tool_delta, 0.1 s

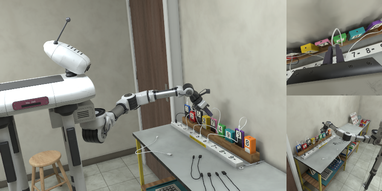R 362 620 1742, 59 79 16, 26 0 -97, 11. Base. Camera 822, -2 26 97, 100 10 0

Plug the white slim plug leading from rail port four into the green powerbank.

R520530536507519493489 B500500500
